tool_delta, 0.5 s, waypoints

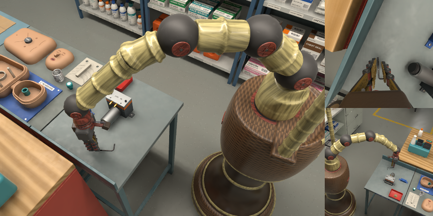R -290 973 510, -1 100 0, 3 0 100, 16. Base. Camera 1017, 0 81 58, 100 1 0

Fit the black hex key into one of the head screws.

R499496529501499500500 B500500500
